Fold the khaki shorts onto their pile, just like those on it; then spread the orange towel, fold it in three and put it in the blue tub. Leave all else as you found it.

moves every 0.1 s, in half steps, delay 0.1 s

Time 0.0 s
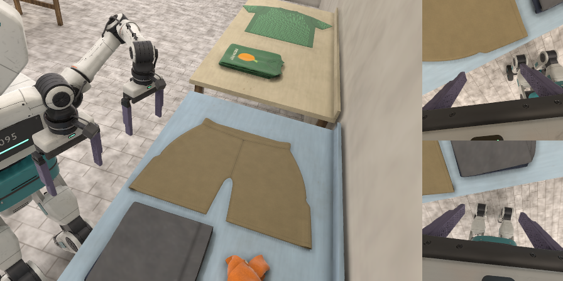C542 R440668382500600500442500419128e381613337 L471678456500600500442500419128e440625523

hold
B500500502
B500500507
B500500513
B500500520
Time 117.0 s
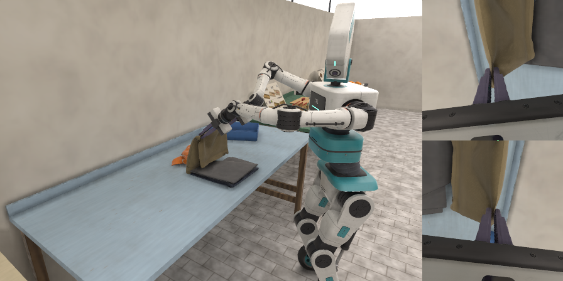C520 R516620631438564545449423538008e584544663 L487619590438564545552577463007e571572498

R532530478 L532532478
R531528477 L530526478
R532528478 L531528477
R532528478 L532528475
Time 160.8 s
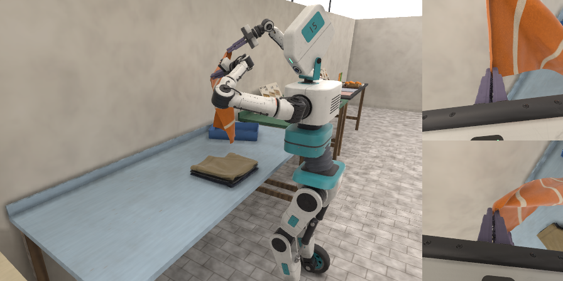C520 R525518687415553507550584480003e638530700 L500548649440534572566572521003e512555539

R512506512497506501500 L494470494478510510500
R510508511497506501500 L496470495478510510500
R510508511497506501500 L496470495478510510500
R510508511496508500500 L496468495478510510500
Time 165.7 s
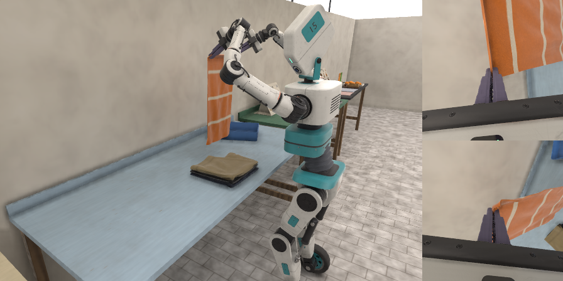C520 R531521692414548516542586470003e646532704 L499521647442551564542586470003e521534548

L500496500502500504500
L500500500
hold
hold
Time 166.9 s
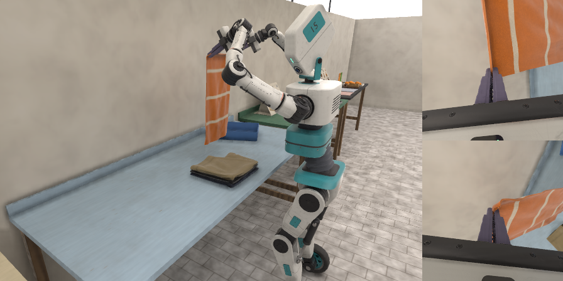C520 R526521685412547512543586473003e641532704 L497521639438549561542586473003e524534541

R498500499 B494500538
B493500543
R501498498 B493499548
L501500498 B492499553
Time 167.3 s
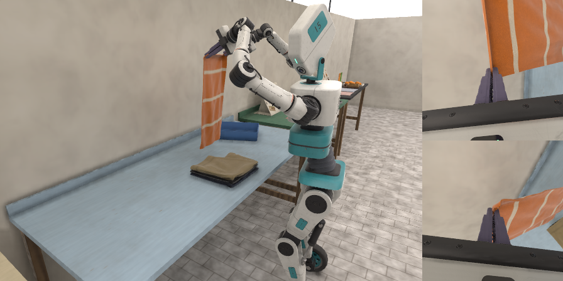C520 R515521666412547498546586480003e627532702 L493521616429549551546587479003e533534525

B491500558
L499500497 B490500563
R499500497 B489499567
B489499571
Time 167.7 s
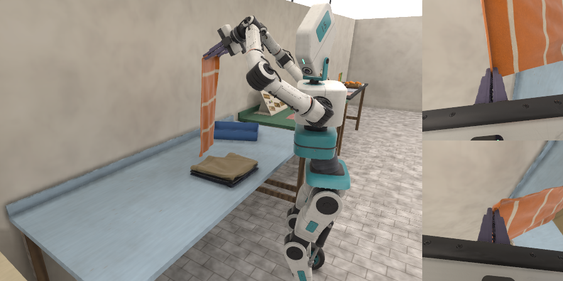C520 R506521642413547483549586488003e608532697 L492521589422549538548587487003e550534505

B489499574
B488499577
B488499579
R503498499 B488499581
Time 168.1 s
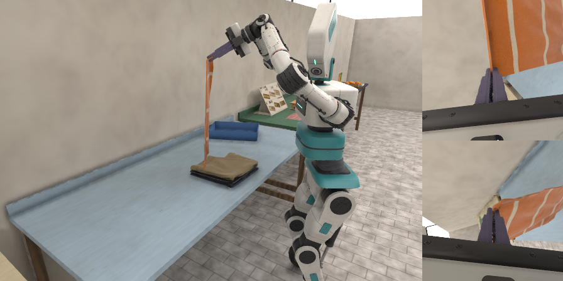C520 R500521604421547461550586501003e587532685 L501521549414549516550587500003e575534485

B487499582
L501500498500498500500 B487499583
B487499583
B487499584
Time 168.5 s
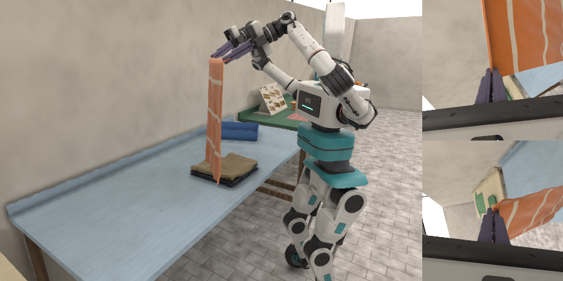C520 R503521571431547444549586512003e568532668 L517521518413549496548587512003e607534471

B487499583
B487499582
B488499580
B488499579
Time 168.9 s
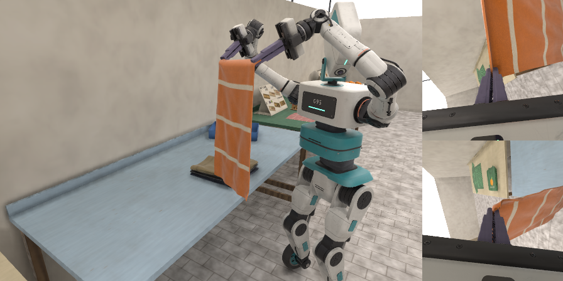C520 R516521536447547429544586524003e554532646 L542521489417549475544587524003e641534465

B488500576
B489500573
B489499570
L499500502 B490499566
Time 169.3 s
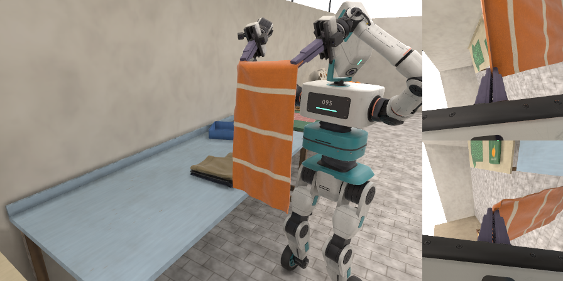C520 R534521508465547419537587533003e546532624 L570521468425549456537587533003e672534468

R498500503 B490499562
B491500557
B492500552
B493500547
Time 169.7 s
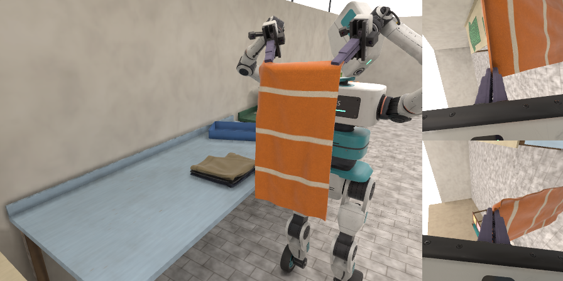C520 R554521488481547414530587540003e544532606 L598521456435549442530587540003e695534475

L498500499 B493499542
B494500536
R498500503 L499498502 B495500530
B497500524
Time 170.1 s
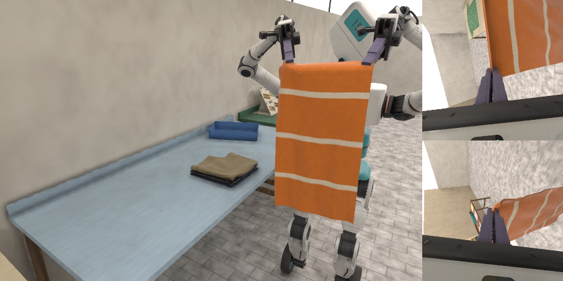C520 R565521480490546412526587543003e544532595 L612521452440549436526587542003e709534481

L498500499 B498500518
R496500502 L496500500 B498500512
hold
B502500501
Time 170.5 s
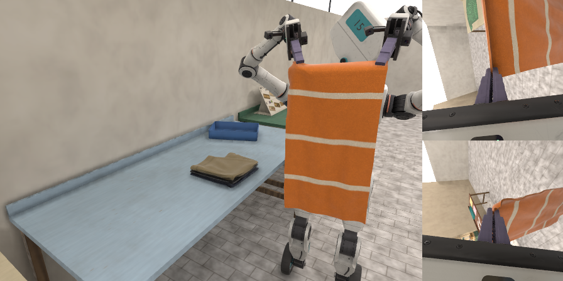C520 R570521478493547412524587544003e544533591 L617521451443549434525587543003e713534484

B508500500
B514500500
B521500500
L501502498 B527500500
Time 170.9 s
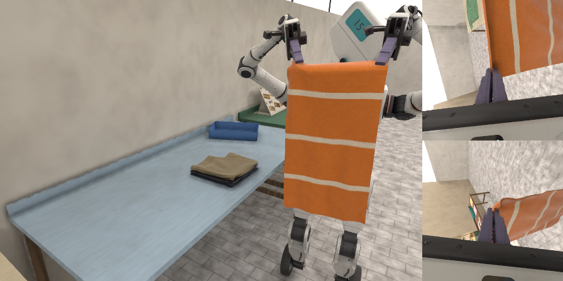C520 R567521473493546412524587544003e541533586 L614521446443549434525587543003e711534479

B532500500
B537500501
B543500501
B548500500
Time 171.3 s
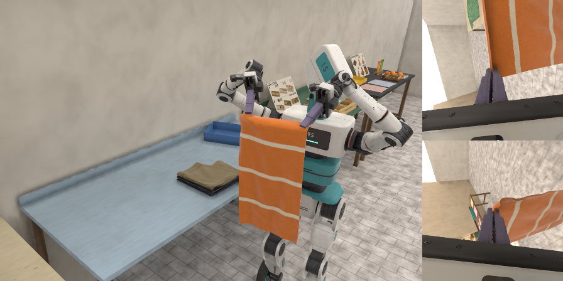C525 R536622566486546413528587541003e521634683 L581622536438549439528587541003e681635563

B553500500
B557500501
B561500501
B564500500
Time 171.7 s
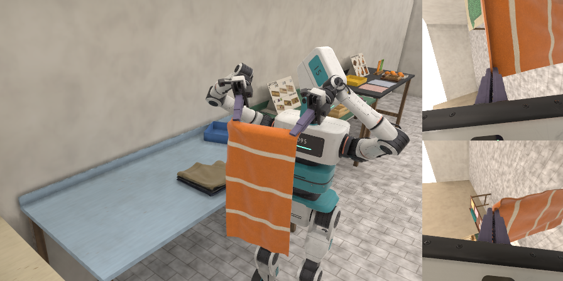C525 R524622548486546413528587542003e507634662 L569622517438549439528587541003e667635542

B566500500
B568500501
B570500501
B572500501
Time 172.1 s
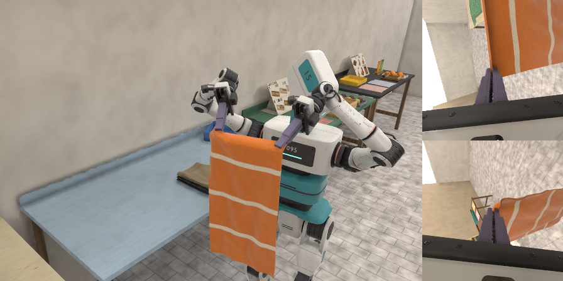C525 R507622523486546413528587542003e490634637 L552622492438549439528587541003e650635517

B572500500
B572500500
B572500501
B571500501
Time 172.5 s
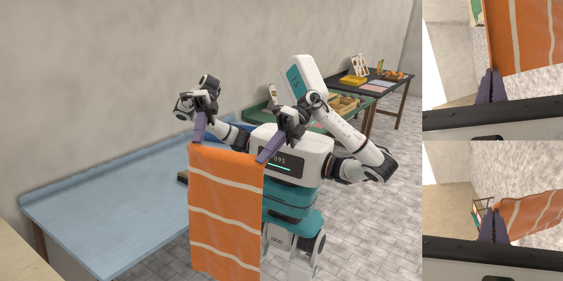C525 R489622496486546413528587542003e472634611 L534623466438549439528587541003e632635491

B569500500
B567500500
B564500501
B561500501
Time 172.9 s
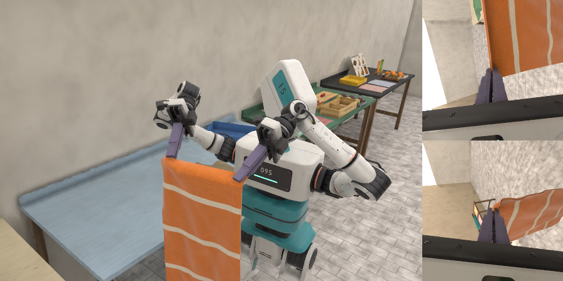C525 R470623468487547413528587542003e455634586 L515623438438549439528587541003e616635466

B557500501
B553500500
B549500500
B544500500
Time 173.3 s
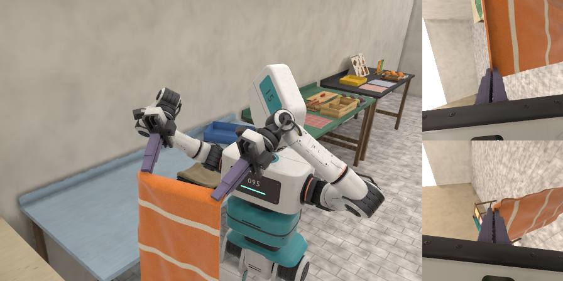C525 R459623451487547413528587542003e442634566 L504623421438549439528587541003e603635447

B538500501
B533500501
B527500500
B521500500
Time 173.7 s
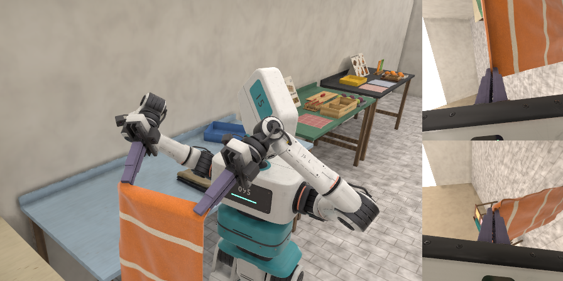C525 R450623437487547413528586542003e433634553 L495623407438549439528587542003e594635434

B515500500
B509500500
hold
B500500496
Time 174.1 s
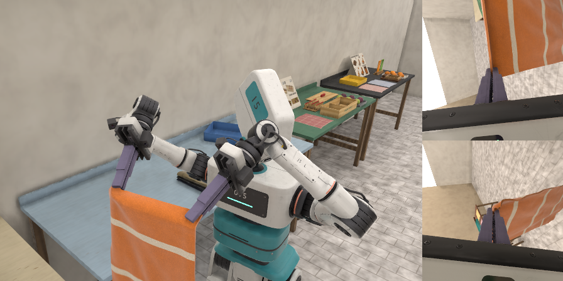C525 R448623435487547413528587542003e431634550 L493623405438549439528587541003e592635431

B500500490
B501500483
B502500476
R497500501 L497500501 B503500470
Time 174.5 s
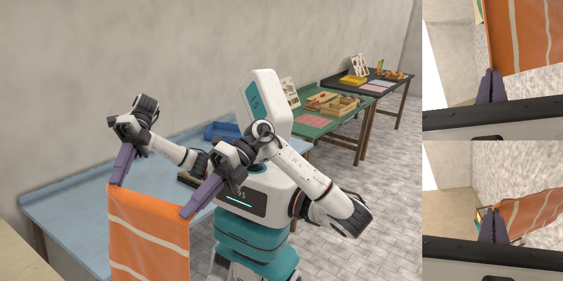C525 R443623440482546413530587540003e431634555 L487623408435549442530587540003e586635429

B503500465
B503500459
B503500453
R499500502 B503500448
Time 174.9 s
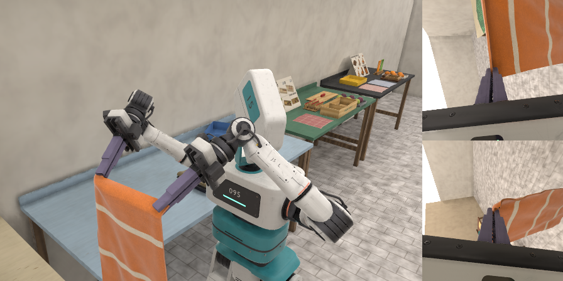C525 R429622455470547417535587536003e433634569 L467623417428549451535587535003e571635424

L497500501500502500500 B503500444
B504500439
B504500434
B504500431
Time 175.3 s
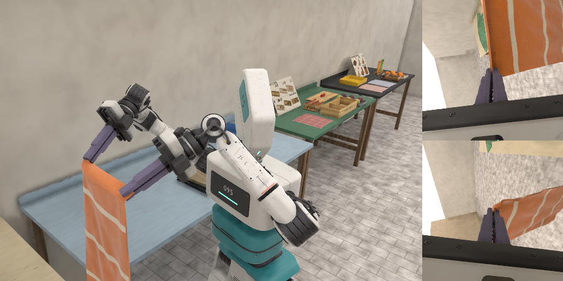C525 R415623476457547423540587530003e439634590 L447623432420549465541587529003e548635421

R499500502 B505499428
R499498502498502499500 B505499424
R499500502 B505500421
B505500420
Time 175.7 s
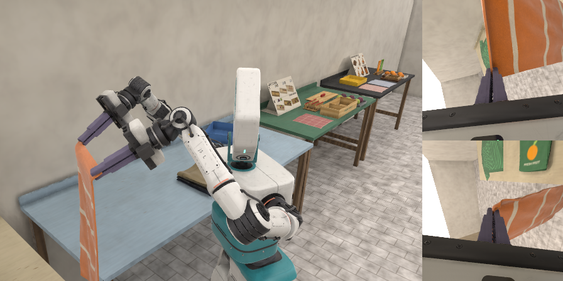C525 R401623512438546437547587517003e452634613 L420623461414549487547587517003e519635424

B505500418
B505499417
R499500502 B505499416
B505500417
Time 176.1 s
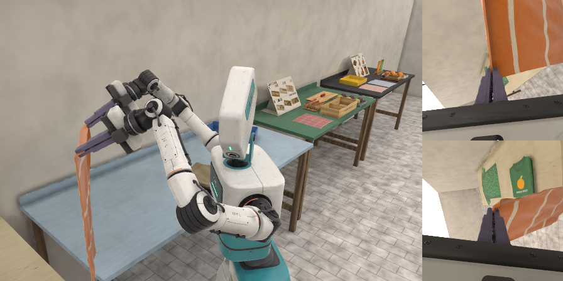C525 R397623550424546454550587505003e472634634 L403623496414549509550587505003e489635434

B505500417
B505500418
B505499419
B505499421
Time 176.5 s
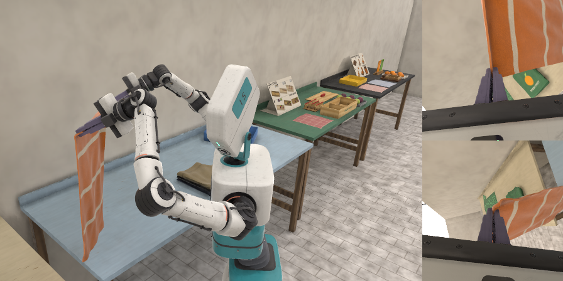C525 R403623586415546475549587492003e497634649 L395623533418549530550587492003e463635451

B505500423
B505500426
B505500429
B504500433
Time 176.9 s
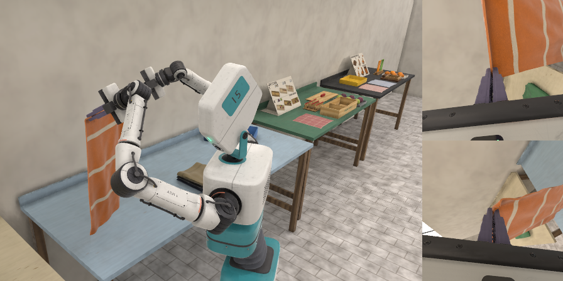C525 R416623617411546495546587481003e521634657 L395623566427549548546587481003e443635472

B504500437
B504500442
B503500446
R498500499 L499500497 B503499451
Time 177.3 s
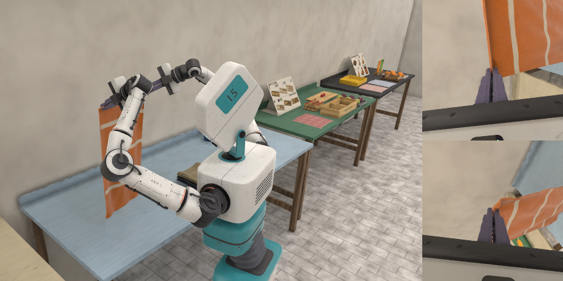C525 R428623636412546508543587474003e542634659 L401623589436549558543587474003e432635492

B503499457
B502500463
R498500499 B502500469
B502500475
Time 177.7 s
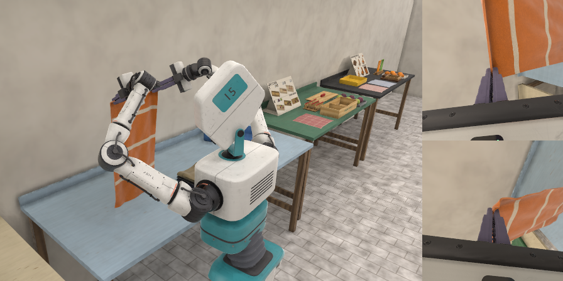C525 R440623649413546519540587470003e555634659 L407623606443549566540587470003e426636505

B501500481
R500500500 L498500499 B500500487
R499498497 L500500496 B500500493
L500498496500498500500
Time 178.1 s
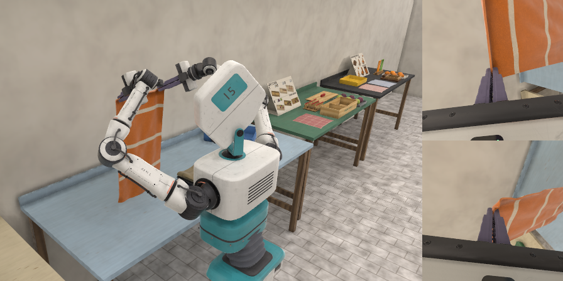C525 R444622653414546523538587468003e560634658 L410623611446549568538587468003e424636510

L498500499
R500500500500500500500
R502500501
L500500500500502500500
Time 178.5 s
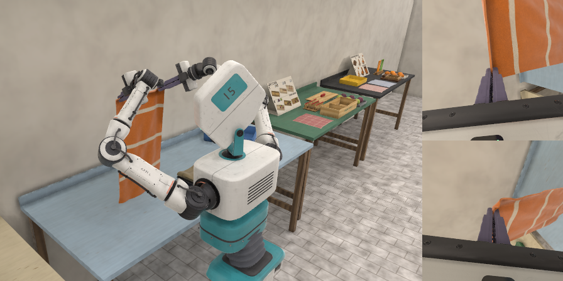C525 R444622653414546522538587468003e560634658 L409623611445549568539587468003e425635511

hold
hold
hold
hold
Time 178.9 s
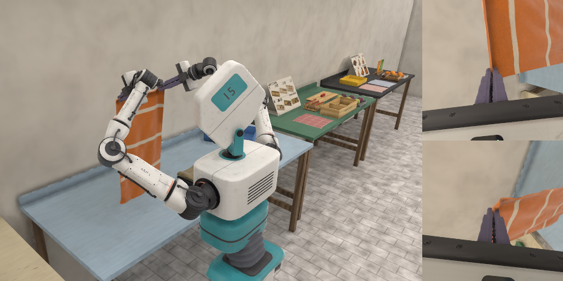C525 R444622653414546522538587468003e560634658 L409623611446549568539587468003e424636510

L500500500
hold
hold
hold
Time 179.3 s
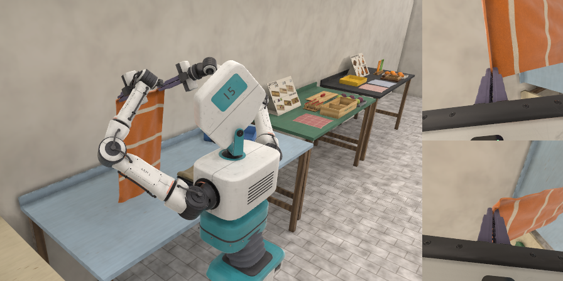C525 R444622653414546522538587468003e560634658 L409623611446549568539587468003e424636510

hold
hold
hold
hold
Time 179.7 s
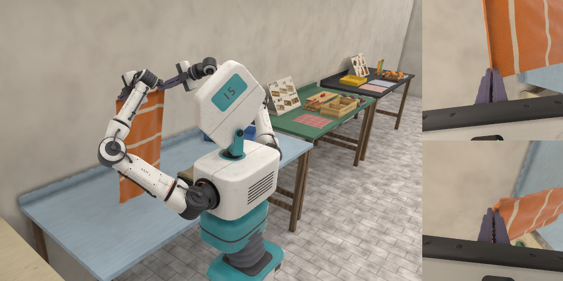C525 R444622653414546522538587468003e560634658 L409623611446549568539587468003e424636510

hold
hold
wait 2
R490500511501500503500 L490500511501500503500
R478500522503500504500 L478500522503500504500
